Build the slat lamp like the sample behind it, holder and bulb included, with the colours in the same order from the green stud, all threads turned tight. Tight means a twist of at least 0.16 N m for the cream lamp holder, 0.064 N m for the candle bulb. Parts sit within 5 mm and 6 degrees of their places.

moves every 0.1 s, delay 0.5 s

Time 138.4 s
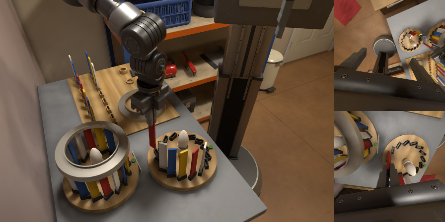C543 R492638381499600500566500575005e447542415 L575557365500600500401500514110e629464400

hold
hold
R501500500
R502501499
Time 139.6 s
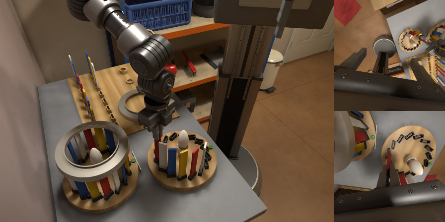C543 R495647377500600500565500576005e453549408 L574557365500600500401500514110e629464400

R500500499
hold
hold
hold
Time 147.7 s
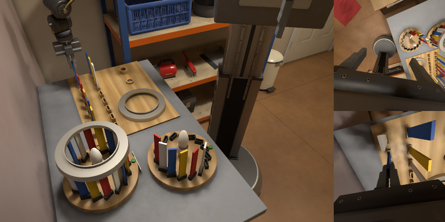C543 R393657495499600500589500545005e438545508 L575557365500600500401500514110e629464400

R505468497500499500500
R512465491500496500500
R525466482500490500500
R537469471500485500500
R546474463500480499500e509486514
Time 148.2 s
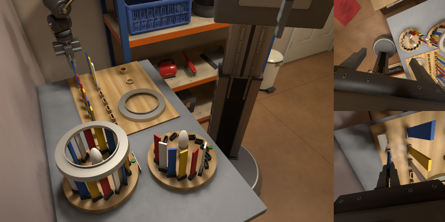C543 R393656495500600500589500545005e438545509 L574557365500600500401500514110e629464400

R550480459500477499500
R553486457500474499500
R554490457500473499500
R555495457500471499500e492503487
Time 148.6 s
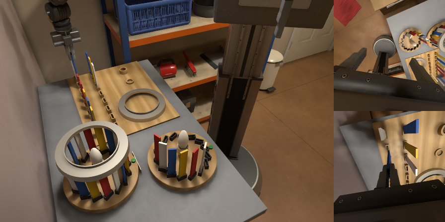C543 R397643492499600500586500551005e441536515 L574557365500600500401500514110e629464400

R555499457500470499500
R555502456500469499500
R554502456500468499500
R555503456500467500500
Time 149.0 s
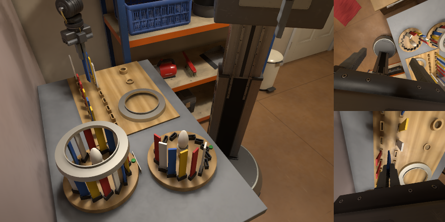C543 R416634476499600500567500575005e443531519 L575557365500600500401500514110e629464400

R554503456500467500500
R555503457500466499500
R554503457500466499500
R555503457500466500500e495527415
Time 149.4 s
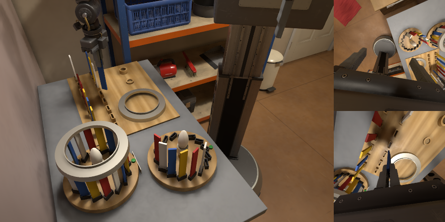C543 R438633458499600500531500595005e439533510 L574556365500600500401500514110e629464400

R555503458500467500500e504521408
R557502458500467499500e516511401
R558501460500467500500e525500398
R559498463500468500500e538488398
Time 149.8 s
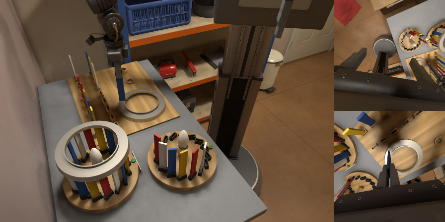C543 R460634441500600500485500599005e431540487 L574557365500600500401500514110e629464400

R561495466500468500500e550476400
R560493468500470500500e558473411
R560492468500471500500e562481426
R558494465500472499500e559491443
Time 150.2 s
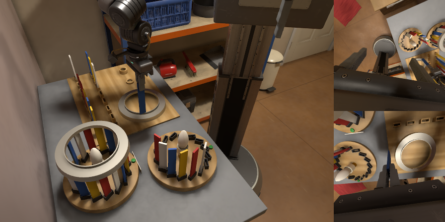C543 R482636423500600500441500581005e432549450 L574557365500600500401500514110e629464400

R554497459500474499500
R547503452500476499500
R540510448500478499500
R530518451500483500500
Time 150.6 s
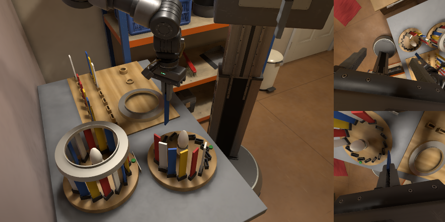C543 R506634409499600500412500547005e451541410 L574557365500600500401500514110e629464400

R522523458499487500500
R512525473
R504523487
R500515497
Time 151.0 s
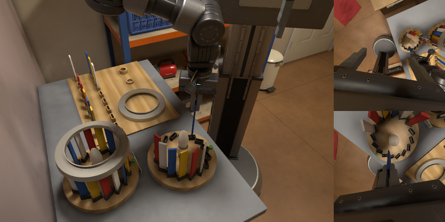C543 R528633393500600500401500512005e473539390 L575557365500600500401500514110e629464400

hold
R499500501500500500500
hold
hold
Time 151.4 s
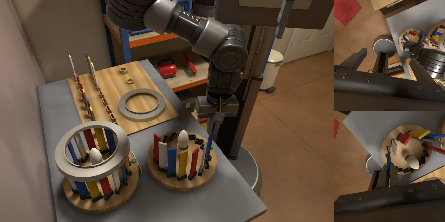C543 R538642376500600501400500492005e485545384 L575557365500600500401500514110e629464400

hold
R499502500
R499503500
R499504501
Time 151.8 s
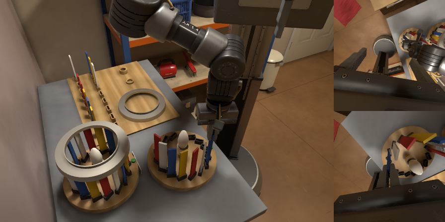C543 R538645375500600500400500492005e485548384 L574557365500600500401500514110e629464400

R500505501
R500506500
R501506500e503502499
R500505500e502499499
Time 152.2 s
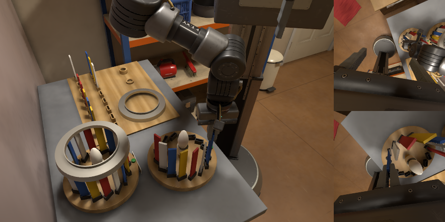C543 R538646375500600500400500492005e485548384 L575557365500600500401500514110e630464400

R500504500e500501500
R500505500
R500505500
R500505500
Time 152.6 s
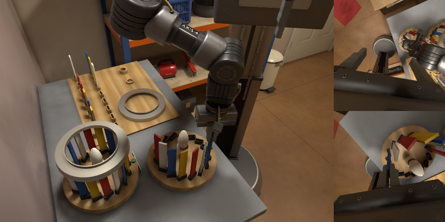C543 R538648375500600500400500492005e485549384 L574557365500600500401500514110e630464400

R500505500
R501506500
R501504500500500500515
R500502500
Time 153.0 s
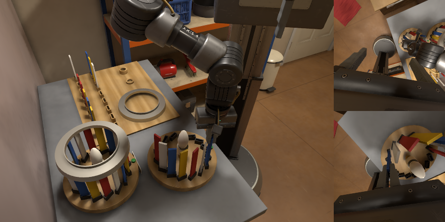C543 R538650375500600500400500493005e486550384 L575557365500600500401500514110e629464400

hold
hold
hold
hold
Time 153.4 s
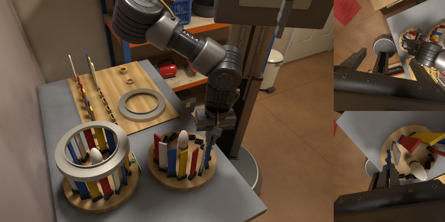C543 R538652375500600500400500492005e486552384 L574557365500600500401500514110e629464400

hold
hold
hold
R500499501
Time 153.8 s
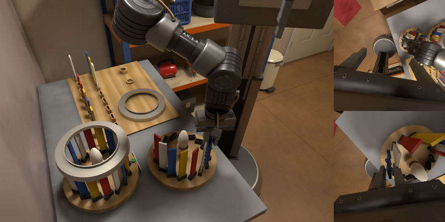C543 R537653375500600500400500492020e486552384 L574557365500600500401500514110e629464400

hold
hold
hold
hold
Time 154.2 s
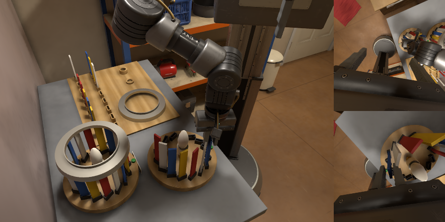C543 R538653375500600500400500492020e486552384 L575557365500600500401500514110e629464400

hold
hold
hold
hold
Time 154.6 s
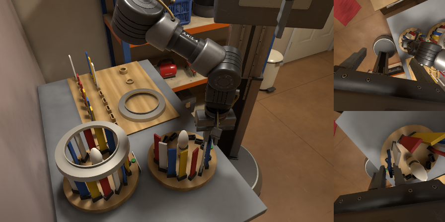C543 R537652375500600500400500492020e486552384 L574557365500600500401500514110e629464400

R500490500
R500479500
R498471500
R494469503500499500500
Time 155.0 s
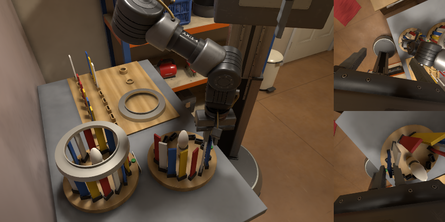C543 R537652375500600500400500492020e486552384 L574557365500600500401500514110e629464400

R482469508500498500500
R468471512500497500500
R454475517500495500500e457477526
R444479521500494500500e450479535
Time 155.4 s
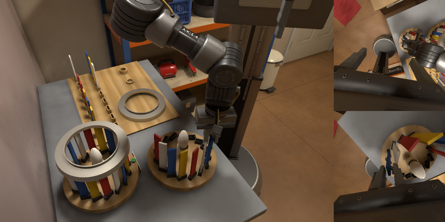C543 R538648375500600500400500493020e485549384 L574557365500600500401500514110e629464400

R439484523501493500500e446484543
R439488524501493500500e447490549
R439493524500492500500e451496554
R439497524500492500500e453499559
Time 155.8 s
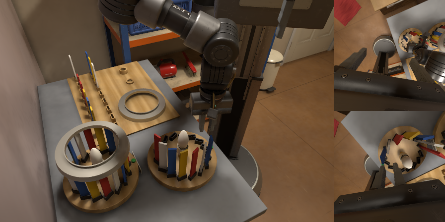C543 R531636378500600500400500490020e477540388 L575557365500600500401500514110e630464400

R438500524500492500500
R438502524501492501500
R438504524500492501500
R439505523500492500500
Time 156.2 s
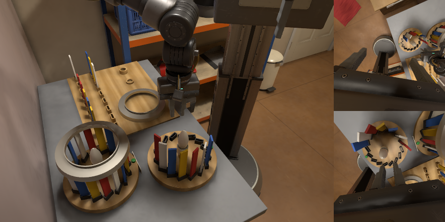C543 R507629386500600500402500481020e456533404 L574557365500600500401500514110e630464400

R439507524500492500500
R439510523500493501500
R440515523500493501500
R442520522500494501500
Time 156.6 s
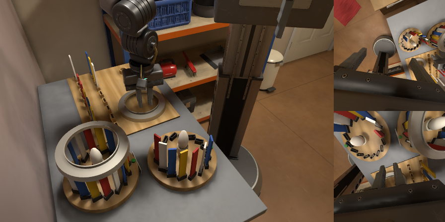C543 R482629396500600500405500470020e439534430 L574557365500600500401500514110e629464400

R450524519
R460527515500498501500
R475526509
R487522504
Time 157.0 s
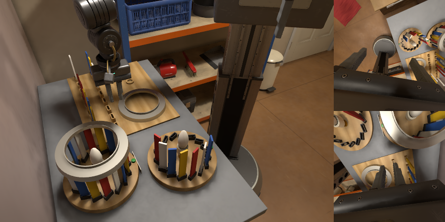C543 R457632406501600500408500460020e431538454 L574557365500600500401500514110e629464400

R497513501
hold
hold
hold
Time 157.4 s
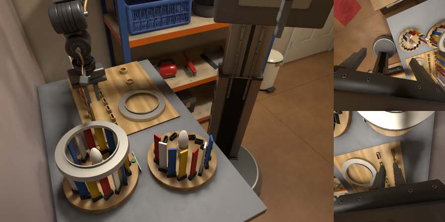C543 R437641414500600500411500455020e430542466 L574557365500600500401500514110e629464400

hold
R499508499
R499517499
R500522500
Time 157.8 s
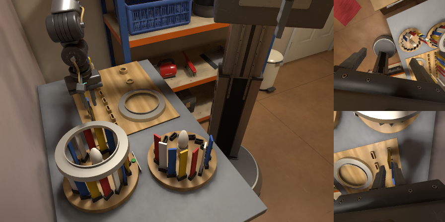C543 R433647415500600500411500454020e430543465 L574557365500600500401500514110e629464400

R500521501
R500515501
R500509500500500500480
R500504500
